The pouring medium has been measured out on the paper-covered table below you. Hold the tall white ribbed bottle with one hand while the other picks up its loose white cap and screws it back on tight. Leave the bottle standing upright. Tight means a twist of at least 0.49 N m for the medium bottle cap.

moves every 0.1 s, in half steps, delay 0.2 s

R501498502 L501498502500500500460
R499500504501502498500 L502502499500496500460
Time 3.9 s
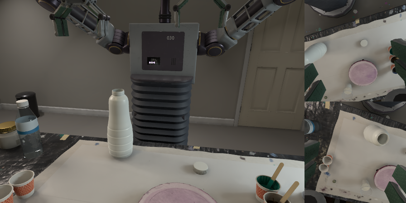C520 R450504394500600500599500485112e395466477 L534499397501600501599500485112e620460447

R498506509502508493500 L505510496500488500460
R496516516506516486500 L511524488500472500466
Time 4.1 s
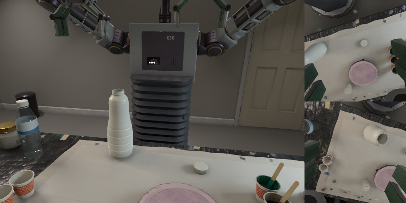C520 R450504394500600500599500485112e395466476 L534499397501600501599500485110e620460447

R494528523512524478500 L516540478500456500500
R492540528516532468500 L520556471500442500500e507510496
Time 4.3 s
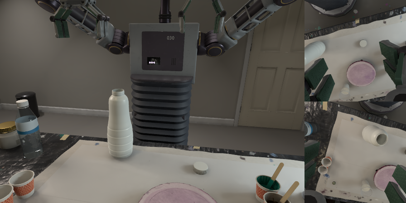C520 R450505395504600501598497481112e394467477 L535501397501600501600500491076e620460447

R490548530520538463500 L522566468498432501500e508510498
R491550532521542460500 L522570468498428501500e507512496
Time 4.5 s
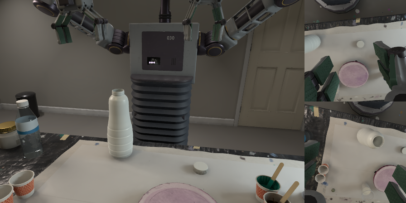C520 R449509397513599505595489471112e391469478 L537506394501600501600499509070e621461446

R491552532521542458500 L522574468501426502500e504514493
R495552531519542459500 L520576471501424502500e501512489
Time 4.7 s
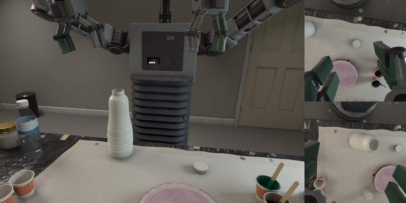C520 R448515400528596509587479456112e385474481 L539514390500600501594499534070e622462446

R497552530521542458500 L519578473498424501500e498512488
R498552530521542458500 L516578476498426501500e497516484
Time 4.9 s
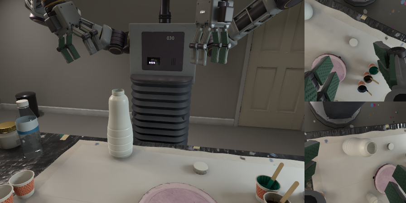C520 R447521403543589510576470442112e380481486 L541522386500600501581499559070e623464446

R498554528521542458500 L515580479500426500500e501532477
R501554525521542458500 L513580480500426500500e502538472
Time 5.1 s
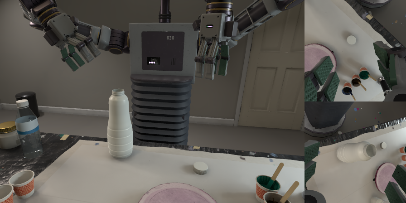C520 R447526406558581509561465429112e374487491 L543531384500600501562500579070e623465445

R502556520521542460500 L511582482500426500500e504546472
R506556519520542461500 L508582485498424501500e500544473
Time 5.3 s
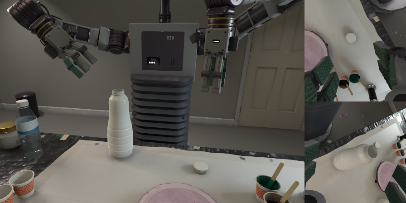C520 R446532408570571505543463418112e370494498 L544540381500600501538499592070e624467443

R509556516519542459500 L507584489498424501500e500548473
R514556512519542459500 L503582491498426501500e494538475
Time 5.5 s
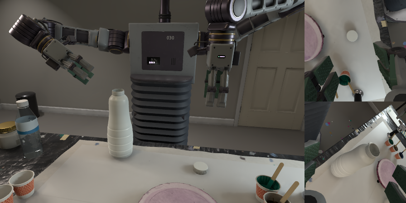C520 R447539410580560498524465410112e367500505 L545549379500600501512499599070e624472440

R519556507521544460500 L502584493501426502500e494544475
R523554501520542461500 L500584494501426502500e493544475
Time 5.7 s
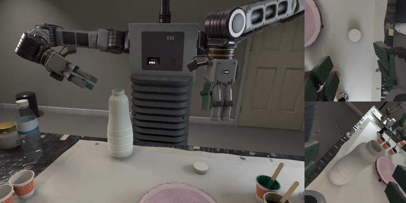C520 R448545411587547489505469405112e365506511 L546558378500600500484500599070e624476438

R526554496519542459500 L501586496500424500500e491544476
R527544494518538463500 L498574499498432501500e494544479
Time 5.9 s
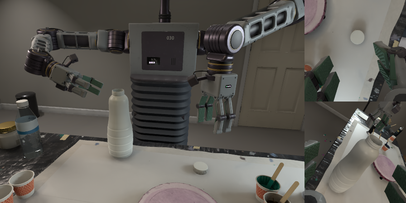C520 R450551412591536478486478404112e364510517 L546567377500600501458499591070e624480436

R527536492514532471500 L496562501498444501500e495540483
R521524494511524480500 L499542502498460501500e492522488
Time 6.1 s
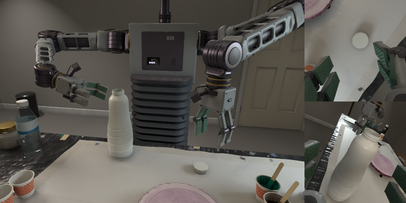C520 R452557411591524467469488406112e364513520 L546576377501600501435500576070e623485433

R515514495507516488500 L499526502500474500500
R510504497502508493500 L501512502500486500500
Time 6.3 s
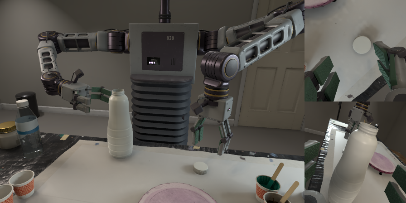C520 R455560410589517459459496409112e364514520 L545582377501600500422500563070e623489431

R504500501
hold
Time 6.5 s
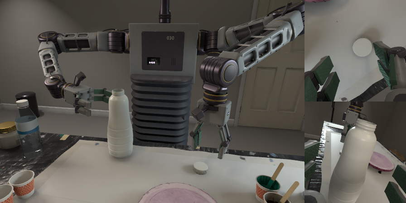C520 R456561409588515455454500411112e364515520 L545585377501600501418500557070e622490430

hold
hold
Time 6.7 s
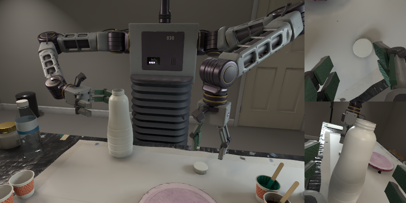C520 R456562409588514454454500411112e364515520 L545585377501600500417500556070e622491430

hold
R502496501
R503494503 L503494503
R503494503
hold
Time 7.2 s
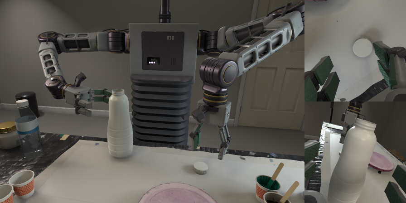C520 R456562409588514454454500411112e364515520 L545585377501600500417500556070e622490430

hold
R509496495 L497506505
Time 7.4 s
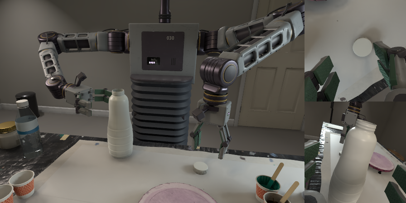C520 R456561409588514454454500411112e364515520 L545585377501600500417500556070e622490431

R520496490 L490516509
R536498481 L484530511
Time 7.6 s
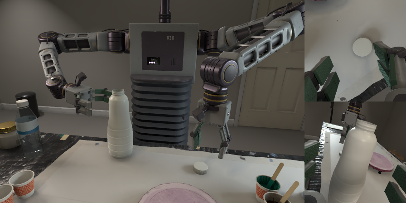C520 R456561409588514454454500411112e364515520 L545585377501600500417500556070e622490431

R545500476 L484542511
R553500474 L488550510499500502500
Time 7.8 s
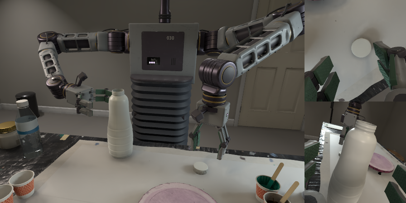C520 R458561408588514455454500411112e364515518 L544587378501600500417500556070e621491430

R551502474 L493550506499500502500
R544502480e510500449 L497544505
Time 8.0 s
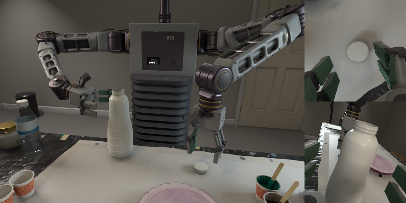C520 R463561405588514455454500411112e365515512 L542591379501600501417500556070e619493428

R535502485500500500484 L501534502
R522498491 L501522502
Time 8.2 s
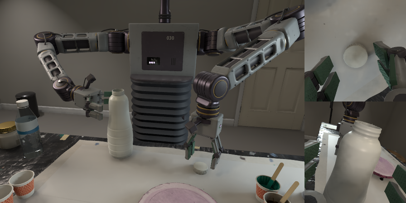C520 R468562402588514455454500411112e366516507 L541597379500600500417500556070e618495427

R513500496 L501512502e499518496
R506498498
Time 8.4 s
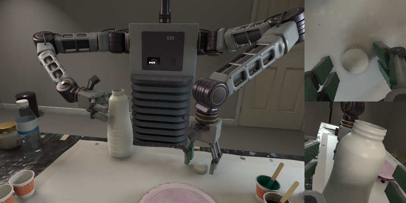C520 R472562400588514455454500411112e367516502 L541601379500600500417500556070e617497426

hold
hold
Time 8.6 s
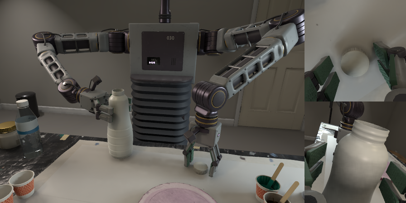C520 R473563400588514455454500411096e367516501 L541603379500600500417500556070e617498426

R501496502500500500460 L501498502500500500460
R501496502500500500460
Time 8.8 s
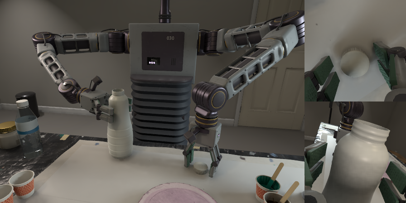C520 R474563399588514455454500411096e367516501 L541603379500600500417500556070e618499426

R502496501500500500460
R503498503
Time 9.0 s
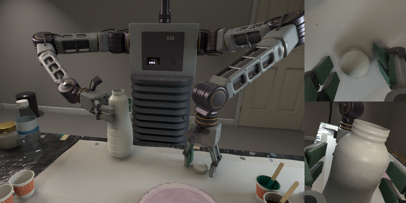C520 R474563400588514455454500411096e367516501 L541603379500600500417500556066e618499426

hold
hold
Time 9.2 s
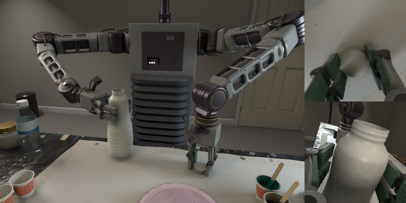C520 R474563399588514455454500411070e367516501 L541603379500600500417500556043e617499426

R501498502
hold
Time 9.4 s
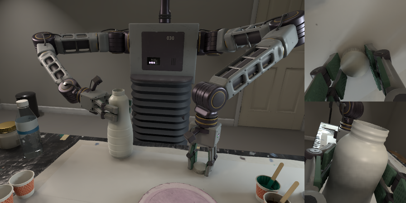C520 R474563400588514455454500411070e367516501 L541603379500600500417500556043e617499426

hold
hold
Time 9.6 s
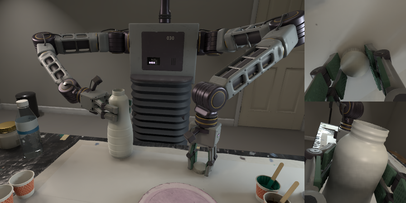C520 R474562400588514455454500411070e367516501 L541603379500600500417500556043e617499426

L502486501500498500500
L502470501500494500500
L501446502500488500500
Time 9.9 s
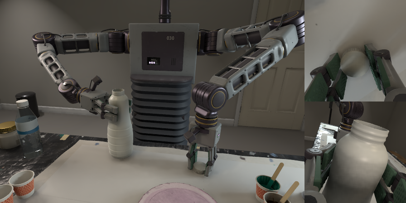C520 R474562400588513455454500411070e367516501 L541603379500600500417500556043e617499426

L497426503500482500500
L495406506500476500500
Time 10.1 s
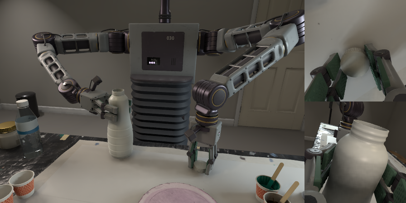C520 R473563400588513455454500411070e367516501 L541601379500600500416500554043e618498427

L493394506500474500500
L488390508500474500500e497458511
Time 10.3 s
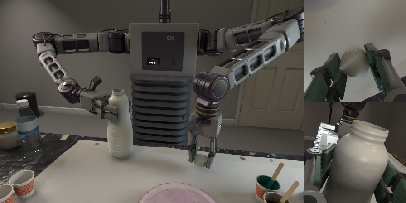C520 R474563400588513455454500411070e367516501 L541593379500600500413500549043e620495428

L480392510502472499500e490454509
L470392513502472499500e481452508
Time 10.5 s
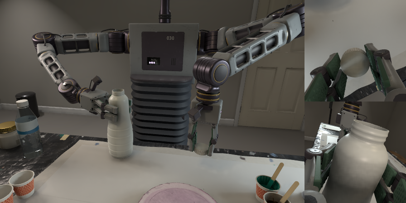C520 R473563400588513455454500411070e367516501 L540582380500600499408500540043e621491430

L465396517502472499500
L454404522500472500500
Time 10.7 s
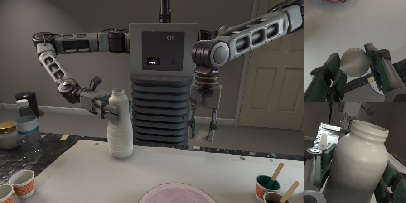C520 R474562400588513455454500411070e367516501 L538571380500600499405500531043e621486432

L445410525500472500500
L433422528502474499500
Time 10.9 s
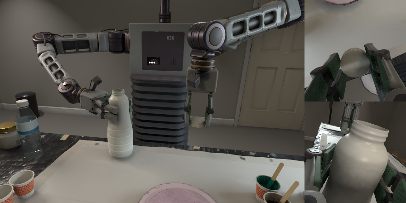C520 R473563400588513455454500411070e367516501 L534560382500600500402500521043e619481433

L422432532500474500500
L413446537500472500500e429462492
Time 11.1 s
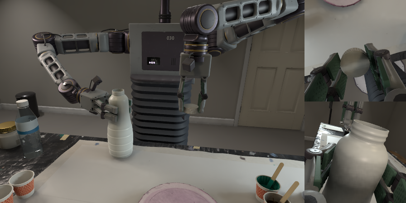C520 R473562400588513455454500411070e367516501 L528551384500600499401500511043e616477433

L410458540500472500500
L406470541501472502500
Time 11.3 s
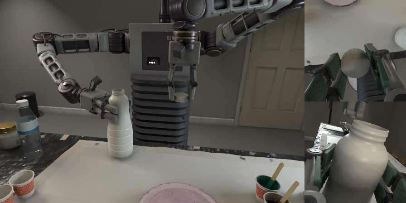C520 R473562400588513455454500411070e367516501 L520544387500600500400500501043e610473432

L404480541501474502500
L402486542501474502500
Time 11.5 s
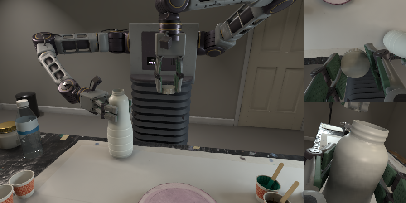C520 R473562400588513455454500411070e367516501 L510539391501600500400501490043e602469431

L402494542501472502500
L402500542501472502500
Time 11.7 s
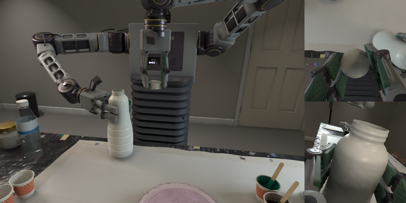C520 R473563400588513455454500411070e367516501 L500537395500600500402500480043e593467431

L404504541498474501500e407492505
L419506535498478501500e419496508
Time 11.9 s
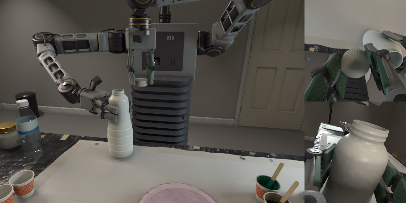C520 R473563400588513455454500411070e367516501 L489537399501600500404501471043e584465430

L437506527499482502500e437500506
L461504518501488502500
